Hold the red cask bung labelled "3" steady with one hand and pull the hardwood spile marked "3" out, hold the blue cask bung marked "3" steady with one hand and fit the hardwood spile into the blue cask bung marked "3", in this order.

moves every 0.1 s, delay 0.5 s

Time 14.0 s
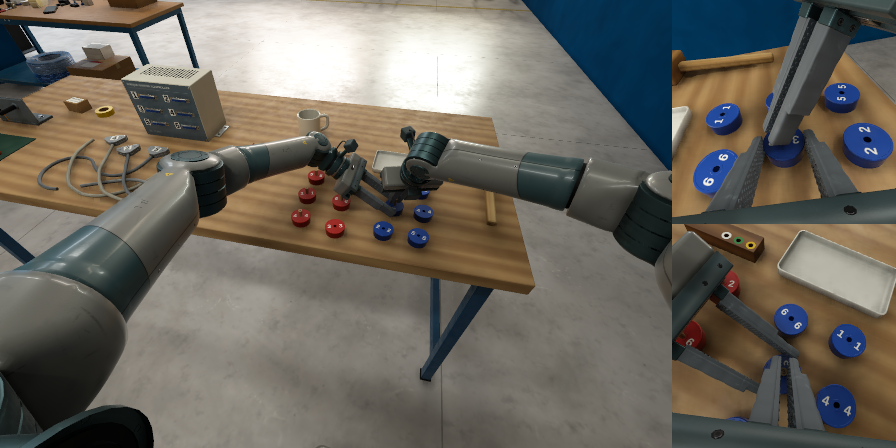C547 R540642404494586551600501509009e606568313 L541647402582554479475500403050e440585349

R501499498500500500511
hold
hold
hold
R499496499
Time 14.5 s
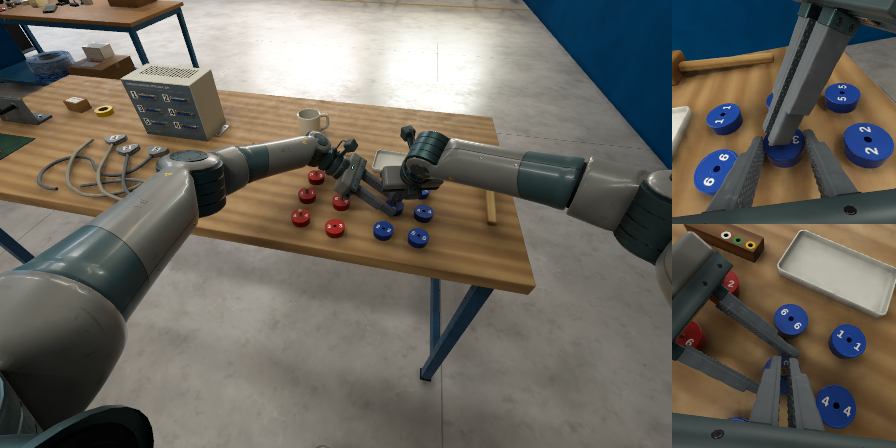C547 R540642404494586551600501509009e606567313 L541647402582553479475500403050e439585349

R499488500
R499483500
R499484500
R500489499
R500494499
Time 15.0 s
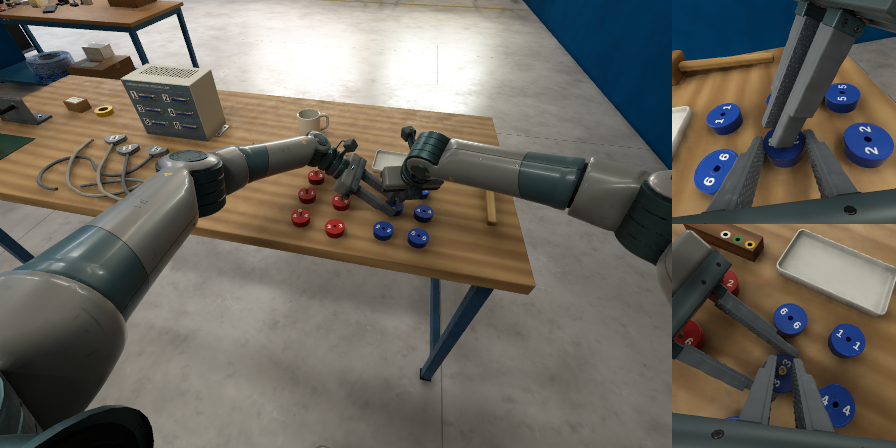C547 R541642404494586551600501509020e606567313 L541647402582553479475500403050e439585349

hold
hold
R500499499500500500481
hold
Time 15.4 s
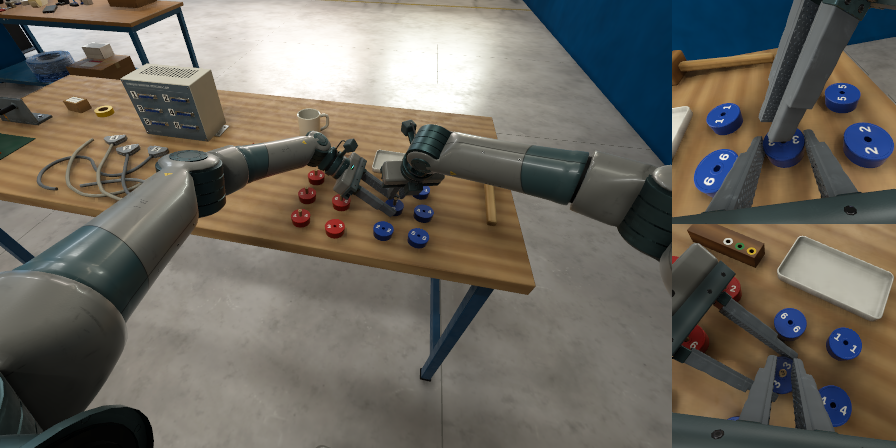C547 R540637404495586551600501509020e606565313 L541647402582553479475500403050e439585349

hold
hold
R501501499
R501505499
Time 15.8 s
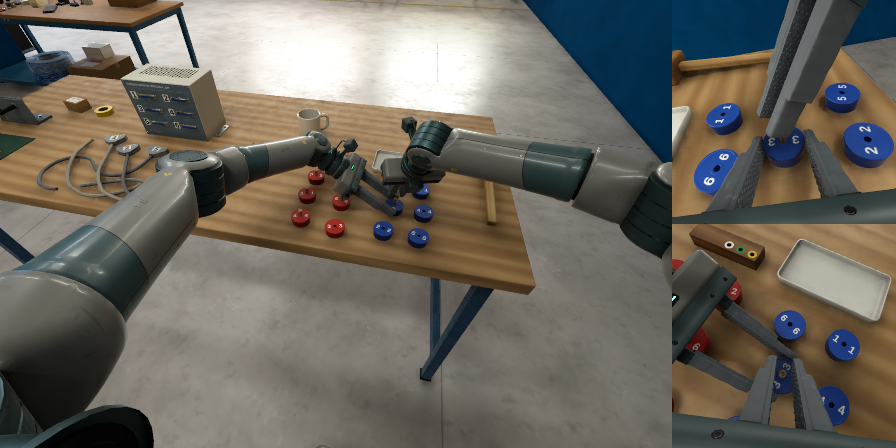C547 R540637404494586551600501509015e606564313 L541647402582553479475500403050e439585349

R501510498
R500512498
R500513498
R500516498
R501516498
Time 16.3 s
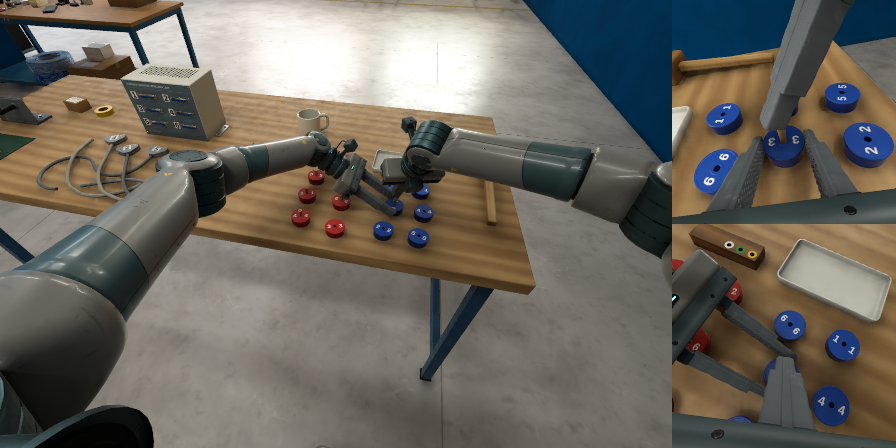C547 R540637404495586551600501509000e606565313 L541647402582553479475500403050e439585349

R501516498
hold
hold
R501500498
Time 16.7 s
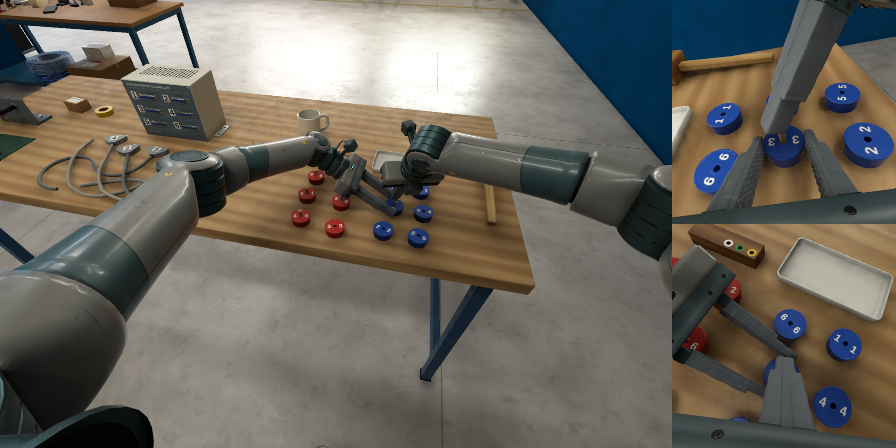C547 R540639405494585552600501509000e606566313 L541647402582554479475500403050e440585349

R501488498 L500497498500500500512
R501473498
R500459498
R500451497
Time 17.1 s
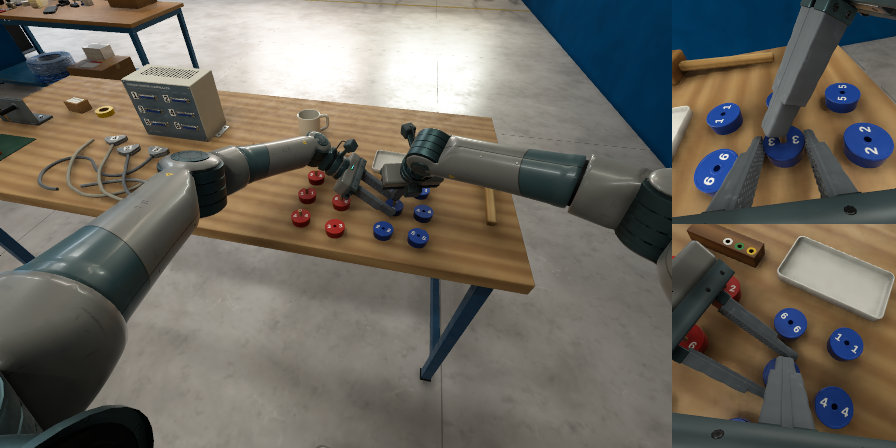C547 R540640405494585552600501509000e606567314 L541647403582554479475500403050e440585349

R500452497500500500540 L499495498
R500456499500500500540 L493485501
R500461499500500500540 L484471503
R500467499500500500529 L472457507
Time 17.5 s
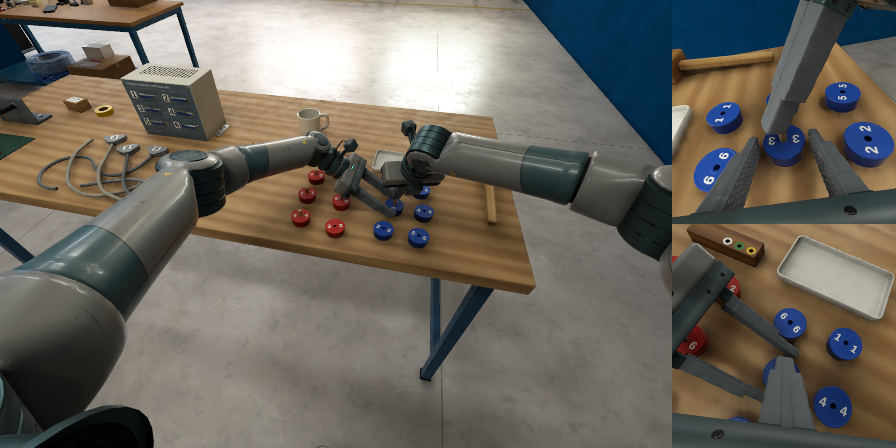C547 R540635404495586551600501509000e607562312 L541647402582554479475500403062e439584348

R500472499 L464450508
R500478498 L460453508
R500484499 L463461507
L475476505
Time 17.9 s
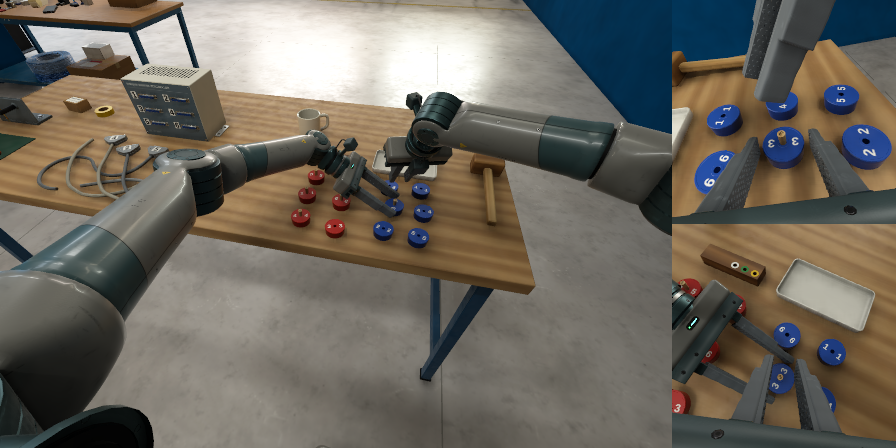C547 R540621404495586551600501509052e607554313 L540644402582554479475500403062e436583349

L487488502
hold
hold
hold
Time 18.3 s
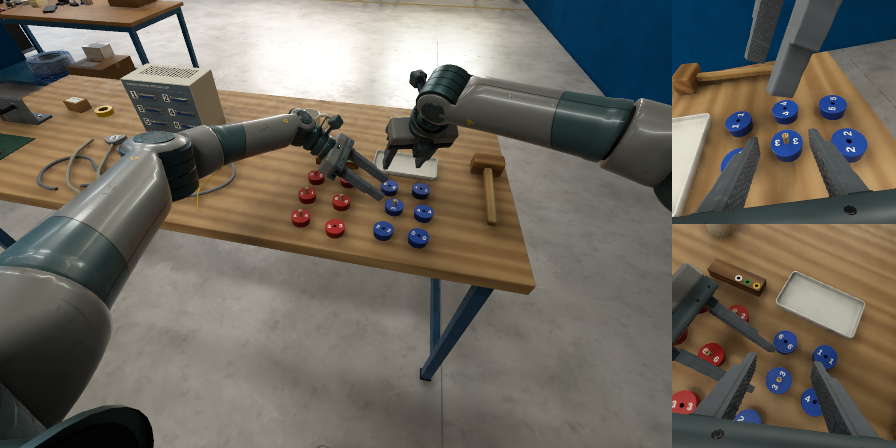C547 R540612404495586551600501509069e608550313 L529630405582554480476501403062e425574349

hold
hold
hold
hold
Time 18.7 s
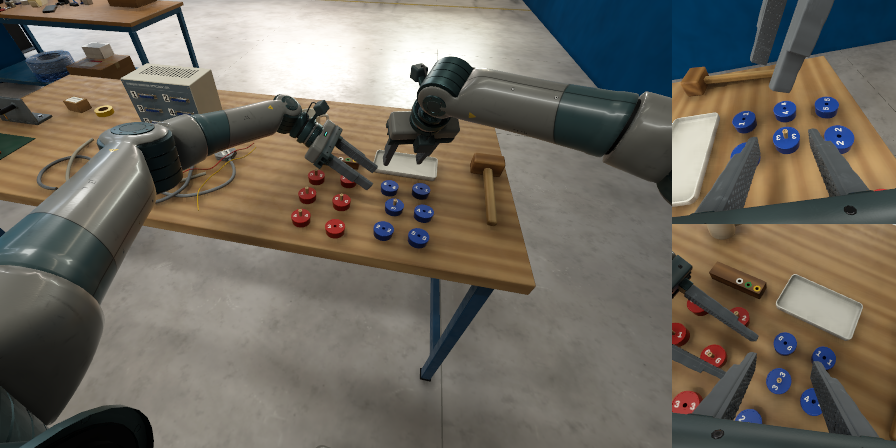C547 R540611404495586551600501509069e607549313 L524626406582554479475500403062e423573349

hold
hold
hold
hold
